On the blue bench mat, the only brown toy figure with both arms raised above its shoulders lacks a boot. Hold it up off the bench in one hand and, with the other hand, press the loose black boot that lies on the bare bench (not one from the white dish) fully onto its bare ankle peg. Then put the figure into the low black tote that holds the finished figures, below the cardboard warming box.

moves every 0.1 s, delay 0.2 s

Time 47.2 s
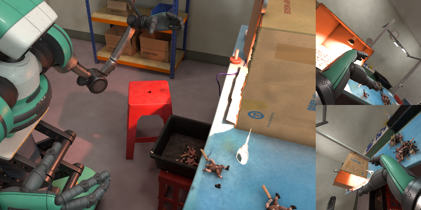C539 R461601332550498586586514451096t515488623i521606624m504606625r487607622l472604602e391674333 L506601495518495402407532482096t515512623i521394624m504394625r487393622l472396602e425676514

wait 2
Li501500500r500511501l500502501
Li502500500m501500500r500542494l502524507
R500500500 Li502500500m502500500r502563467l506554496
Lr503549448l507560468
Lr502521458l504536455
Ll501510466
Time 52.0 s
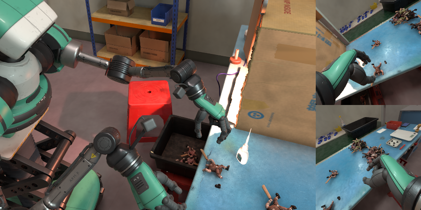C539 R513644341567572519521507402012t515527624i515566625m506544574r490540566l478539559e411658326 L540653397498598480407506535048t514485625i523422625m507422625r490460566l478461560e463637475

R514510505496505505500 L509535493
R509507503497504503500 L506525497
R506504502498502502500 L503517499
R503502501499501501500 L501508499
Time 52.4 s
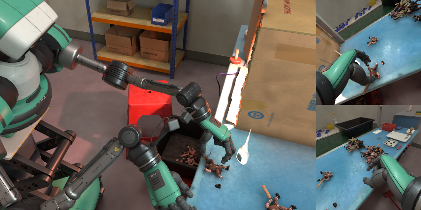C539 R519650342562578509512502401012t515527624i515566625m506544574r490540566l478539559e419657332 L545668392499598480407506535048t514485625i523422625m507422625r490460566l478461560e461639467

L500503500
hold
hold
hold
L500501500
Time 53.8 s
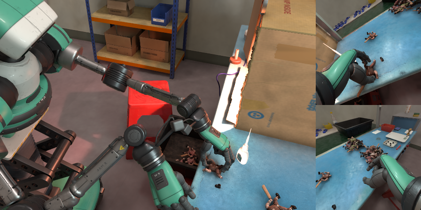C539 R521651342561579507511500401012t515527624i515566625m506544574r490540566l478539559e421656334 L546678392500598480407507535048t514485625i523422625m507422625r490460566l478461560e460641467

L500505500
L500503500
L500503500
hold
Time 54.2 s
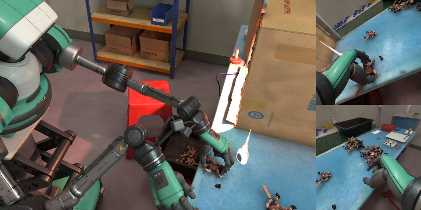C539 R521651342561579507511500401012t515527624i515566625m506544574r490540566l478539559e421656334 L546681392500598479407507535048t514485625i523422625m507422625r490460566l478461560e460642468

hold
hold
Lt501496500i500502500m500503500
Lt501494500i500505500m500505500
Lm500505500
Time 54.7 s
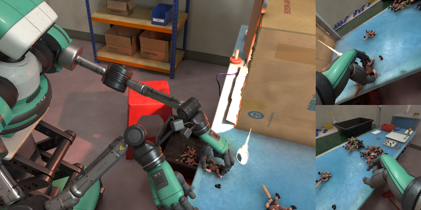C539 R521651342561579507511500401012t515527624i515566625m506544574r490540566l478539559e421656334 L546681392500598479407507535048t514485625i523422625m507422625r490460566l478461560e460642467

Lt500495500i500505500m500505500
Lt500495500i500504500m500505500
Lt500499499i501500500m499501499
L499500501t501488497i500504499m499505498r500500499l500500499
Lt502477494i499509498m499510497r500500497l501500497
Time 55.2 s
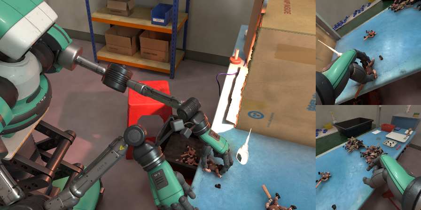C539 R521651342561579507511500401012t515527624i515566625m506544574r490540566l478539559e421656334 L546681392500598479407507535037t515479625i523427625m507427626r490460566l478461560e460642467

Lt502471491i498514497m500514496
Lm500514495r500500497l501499497
Li499514497m499515495r500500497
Li499515497m499515495r500500497l500500498
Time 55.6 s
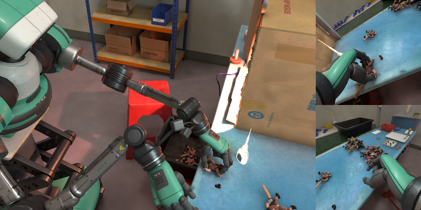C539 R521651342561579507511500401012t515527624i515566625m506544574r490540566l478539559e421656334 L546681392500598479407507535034t516477624i523428625m506427625r490460564l479461557e460642468

Lt501481495i499511498m499511497r500500497l500500498
L500499500l500500498
L500496500r500499497l500499498
L500492500l500499498
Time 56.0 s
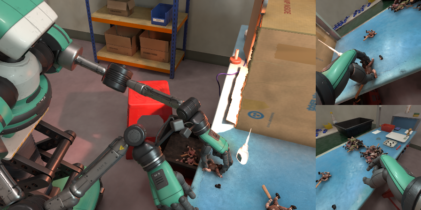C539 R521651342561579507511500401012t515527624i515566625m506544574r490540566l478539559e421656334 L546681392500598479407507535034t516477624i523427625m507428625r490460560l479460555e460642468

R501500502 L499484501
R503502505 L499476503r500499499l500499498
R507505511 L498468508499502498500
R511507516 L496462515498505497500
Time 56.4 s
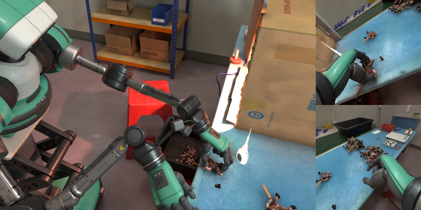C539 R521651342561579507511500401012t515527624i515566625m506544574r490540566l478539559e421656334 L546678392500598479407507535034t516477624i523427625m506428625r490459557l478459552e460641468

R515510521e512498513 L493461525497509495500t500481496r499499499
R518512525 L491462532496512492500t500478494i500512497m500512496
R521514529 L489468536495514491500t501475493i500513497m500513496r500499499
R523515533 L488472537495515491500t502472491i499514496m499514495e494510546
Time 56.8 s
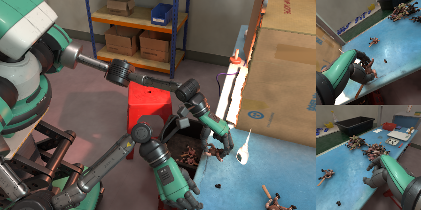C539 R525654348561579507511501401012t515527624i515566625m506544574r490540566l478539559e425656338 L544664397503597477409512541034t515477624i523428625m506428625r490458556l478458551e462641477

R524516533 L488474537495515491500e493507544
R524517532 L489475537495515491500
R522520531 L489475537495514491500
R520522530 L490476535496512492500
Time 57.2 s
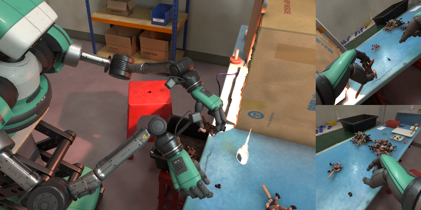C539 R535660360561579507511500401012t515527624i515566625m506544574r490540566l478539559e432656348 L540652412510595469421527556034t515477624i523428625m507428625r490457556l478458551e460645495

R516525527 L491479530497509494500
R513526522 L493484523498507497500
R509524516 L495489515498504498500
R506520512 L497493510499502499500
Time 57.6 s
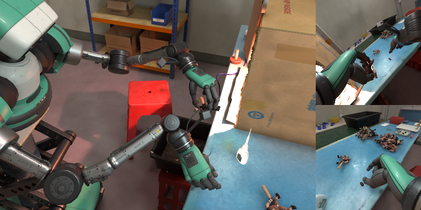C539 R543669373561579507511500401012t515527624i515566625m506544574r490540566l478539559e437655359 L537642426515591462435538566034t515477624i523428625m506428625r490457556l478458551e457647507

R503513507e501498506
R502508504e501497502
hold
hold
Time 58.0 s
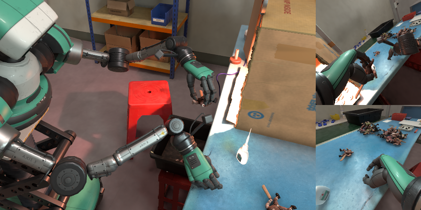C539 R546678378561579507511500401012t515527624i515566625m506544574r490540566l478539559e438655365 L535639430515590460439541568034t515477624i523428625m506428625r490457556l478458551e455646511

hold
hold
hold
hold
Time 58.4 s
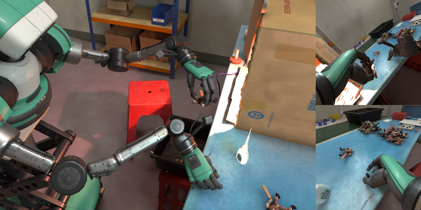C539 R546679378561579507511500401012t515527624i515566625m506544574r490540566l478539559e438655365 L535639430515590460439540568034t515477624i523428625m506428625r490457556l478458551e455646511

L500499500
R499499500
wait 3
R500500499
hold
R500501499
R500501499
R500503498
R500504498
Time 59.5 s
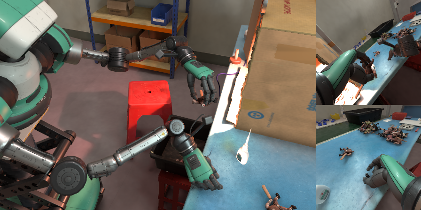C539 R546679378561579507511500401012t515527624i515566625m506544574r490540566l478539559e438655364 L536639430515590460439540568034t515477624i523428625m506428625r490457556l478458551e455646511

R500505498
R500504499
R500505499
R500505500
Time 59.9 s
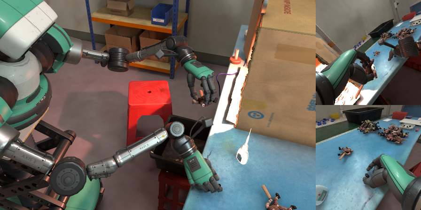C539 R547681377561579507511500401012t515527624i515566625m506544574r490540566l478539559e437655364 L536639430515590460439540568034t515477624i523428625m506428625r490457556l478458551e455646511

R500505500
R500504500
R500499500
R500499500
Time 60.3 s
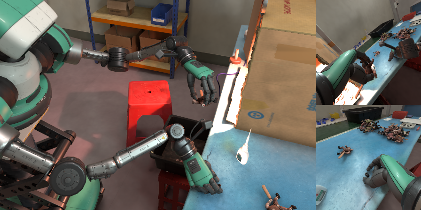C539 R547682377561579507511500401012t515527624i515566625m506544574r490540566l478539559e437656364 L535639430515590460439540568034t515477624i523428625m506428625r490457556l478458551e455646511

hold
hold
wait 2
Rt500501500
Rt500505500i500496500
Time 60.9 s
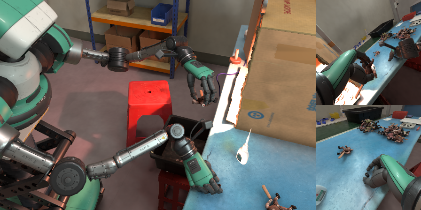C539 R547682377561579507511500401012t515527624i515566625m506544574r490540566l478539559e437656365 L536639430515590460439540568034t515477624i523428625m506428625r490457556l478458551e455646511

hold
Rt500504500i500496500
Rt500504500i501496500
Rt500504500i501496500
Rt499504500i500496500
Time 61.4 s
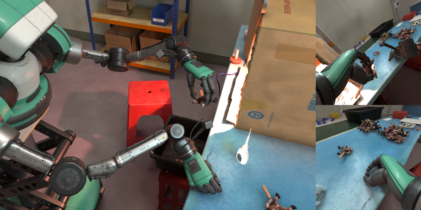C539 R547682377561579507511500401005t515532624i515562625m506544574r490540566l478539559e437656365 L536639430515590460439540568034t515477624i523428625m506428625r490457556l478458551e455646511

Rt500504500i500496500
Rt500504500
Rt500503499i500497499
Rt500507497i501493497m500500497r500500498l501500498
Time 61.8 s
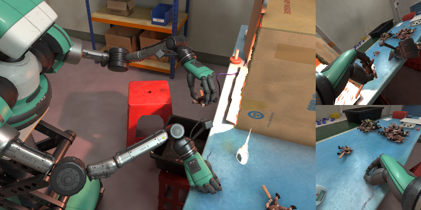C539 R547682377561579507511500401000t515536625i516558626m506544574r490540566l478539559e437656365 L535639430515590460439540568034t515477624i523428625m506428625r490457556l478458551e455646511

Rt501511496i502489496r500500497
Rm500500497r500500497l501500497
Rm500500497r500500497
Rm500500497r500500497l501500497
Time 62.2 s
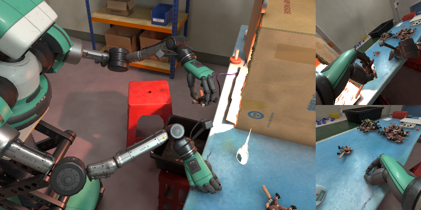C539 R547682377561579507511500401000t515537624i516557625m506544572r490540564l479539558e437656365 L536639430515590460439540568034t515477624i523428625m506428625r490457556l478458551e455646511

Rm500500497r500500497
hold
Rm500500497r500501497l500500498
hold
R499498500m500500497r500501498l500501498
R499495500
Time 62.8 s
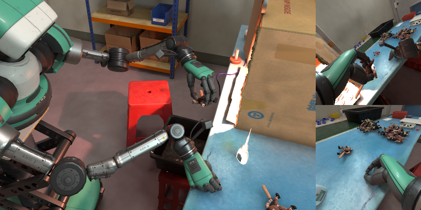C539 R547682377561579507511500401000t515537624i516557625m506544567r490540559l479539553e437656365 L536639430515590460439540568034t515477624i523428625m506428625r490457556l478458551e455646511

R499493499m500500497r499501498l500501499
R499488499497500499500
R498483499493500497500
R497480500489499494500m500501499r500502499l500501499
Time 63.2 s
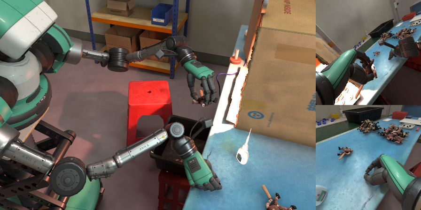C539 R546681377561579507511500401000t515537624i516557625m506544563r490541557l479540552e437655364 L536639430515590460439540568034t515477624i523428625m506428625r490457556l478458551e455646511

R496480499485499493500
R495482500483499492500
R495483501482499491500
R494485502482499491500
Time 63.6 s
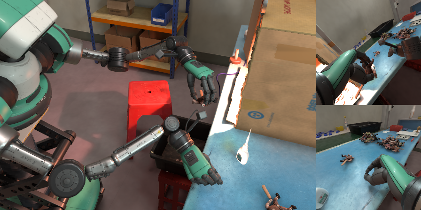C539 R545673376567574494511482402000t515537624i516557625m506545562r490543556l478541551e437655363 L535639430515590460439540568034t515477624i523428625m506428625r490457556l478458551e455646511

R494486501483499491500
R494487502483499491500
R494489501483500491500e499499493 Lt503473492m499515494
R494489501483500491500e499498493
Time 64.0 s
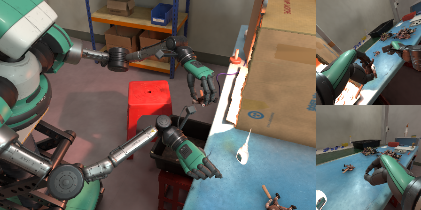C539 R543666376576561479509458410000t515537624i516557625m506545562r490543556l478542551e436656360 L536639430515590460439540568034t515477624i523428625m506428625r490457556l478458551e455646511

R494489500482499491500e499498493
R493489501482499491500
R493490500483499491500
R494491501483499491500 L500500499
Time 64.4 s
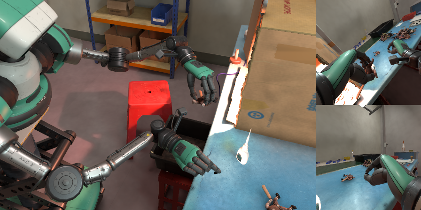C539 R541661376583545466503436424000t515537624i516557625m506545562r490543556l478542551e435656358 L536639430515590460439540568034t516477624i523428625m506428625r490457556l478458551e455646511

R494491500482499491500 L500500497
R494491500482499492500 L500500494
R494490500483499491500 L500501491501500499500t501473492
R494490500483500491500t502511497 L500502488
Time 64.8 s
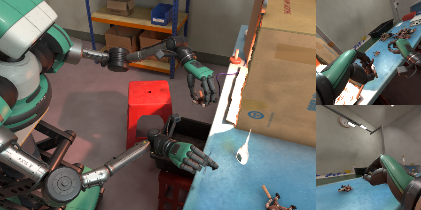C539 R539657376588524458495419442000t515537624i516557625m506545562r490543556l478542551e434656355 L536639429515590460439540568034t516477624i523428625m506428625r490457556l478458551e455646510

R494490500483500491500 L500503486
R494490500483499491500 L500502485501499500500
R494490499483499491500 L500502484
R493489499482499491500e502492492 L501502483501500499500
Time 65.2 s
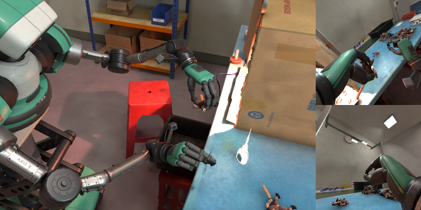C539 R536652376590503456485408463000t515537624i516557625m506545562r490543556l478542551e434655353 L536640424516591461439540568034t516478624i523428625m506428625r490457556l478458551e456646508

R494489500482499492500 L501503484501500499500
R495488502483499492500 L501502484501500499500t500473492m500514495
R496488503483499491500 L500503484501499499500
R498487506482499491500 L500502484
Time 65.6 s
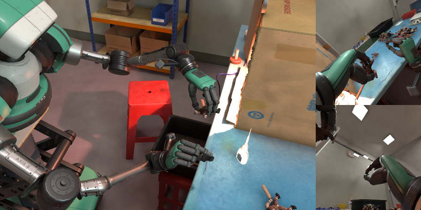C539 R534647376589482459474404486000t515538624i516557625m506545562r490543556l478542551e435652350 L536642418517591462439539569034t516478624i523428625m506428625r490457556l478458551e458646503

R500488510482499491500 L500502484501500499500
R504491515484499492500 L501502484501500499500
R509495519485499492500 L501503484501500499500
R511499520490499495500 L501503486501500499500
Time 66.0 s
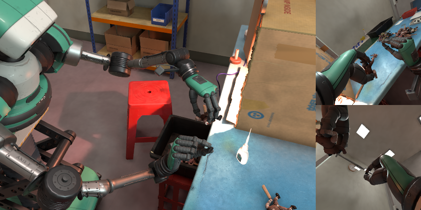C539 R533641380586461467462408510000t515538624i516557625m506545562r490543556l478542551e436650350 L536643411518591464439539569034t515478624i523429625m507428625r490457556l478458551e459646499

R511500518495500498500 L500502488501500499500
R508501513499500500500 L500501491
R505501509 L499500494
R503500506 L499500497
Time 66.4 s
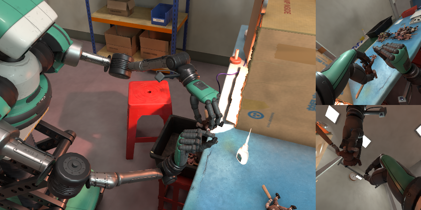C539 R538641387584453473457412520000t515538624i516557625m506545562r490543556l478542551e440649360 L537644406519592465439539569034t515478624i523429625m507428625r490457556l478458551e460645495

R502500503
L500499500
R500500500
hold
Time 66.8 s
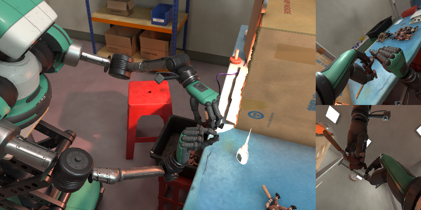C539 R539641389584453473457412520000t515538624i516557625m506545562r490543556l478542551e440650365 L537644405519592465439539569034t515478624i523429625m507428625r490457556l478458551e460645494

hold
R499500501
R499500502500499500500
R498500504500498501500
R496501505500497502500 Lt502472492
R495502506499496502500
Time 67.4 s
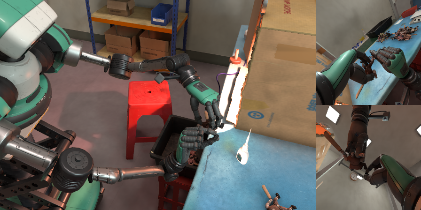C539 R539641390584453474457412520000t515538624i516557625m506545562r490543556l478542551e440650365 L537644405519592465439539569034t515478624i523429625m507428625r490457556l478458551e460645494

R495502508499496501500
R495502508
R496502507
R497502504
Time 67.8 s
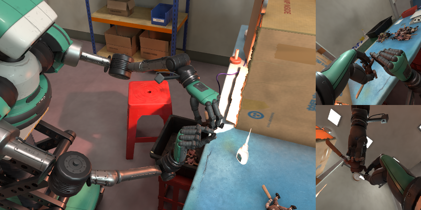C539 R537642393587455478458411518000t515538624i516557625m506545562r490543556l478542551e440650362 L537644405519592465439539569034t515478624i523429625m507428625r490457556l478458551e460645494

R498501503
hold
hold
hold
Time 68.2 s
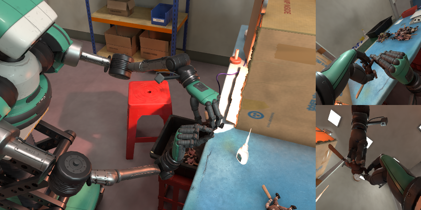C539 R536643395587455478458411518000t515538624i516557625m506545562r490543556l478542551e439650362 L537644405519592465439539569034t515478624i523429625m507428625r490457556l478458551e460645494

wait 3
R499500501
Lt503472492
R498501502
R498501502
R498501502
R499500502
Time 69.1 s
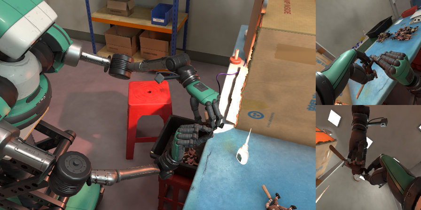C539 R536643395587455478458411518000t515538624i516557625m506545562r490543556l478542551e439651362 L537644405519592465439539569034t515478625i523429625m507429625r490457556l478458551e460645494

R499500502
R498500503
R498501503
R498501503
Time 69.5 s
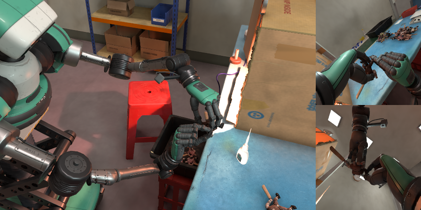C539 R536644396586455478458411518000t515538624i516557625m506545562r490543556l478542551e439651363 L537644405519592465439539569034t515478625i523429625m507429625r490457556l478458551e460645494

R498501503
Rt503510496
R498501502 Lt505471491i499511497m498513495
hold
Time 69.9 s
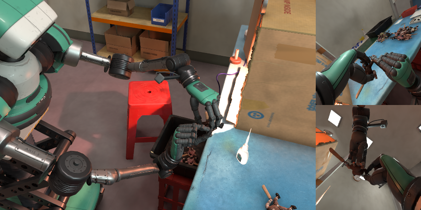C539 R535644397586455478458411518000t515537624i516557625m506545562r490543556l478542551e439651363 L537644405519592465439539569034t514478625i523430625m507429625r490457556l478458551e460645494

hold
hold
hold
Rt502505498i501495498
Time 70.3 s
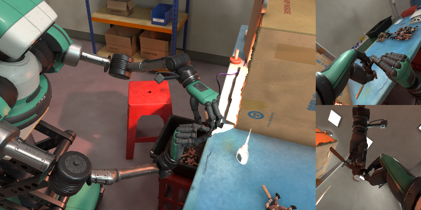C539 R535644397586455478458411518000t515537624i516557625m506545562r490543556l478542551e439651363 L537644405519592465440539570034t515479625i523430625m507429625r490457556l478458551e460645494

Rt500500501i500499500
Rt500499500i500501500
Rt500499500i500502500
Rt500498499
Rt500497500i499502500
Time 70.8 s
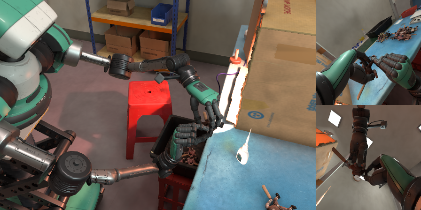C539 R535644397587455478458411518001t515536624i516559626m506545562r490543556l478542551e439651363 L537644405519592465439539569034t517478625i523429625m506429625r490457556l478458551e460645494

Rt500493500i499507500m500499504r500498504l500499503 Lt501472491i500513497
Rt500493500i499507500
Rm500499507r500498507l501498506
Ri500501500m500500503l500499504
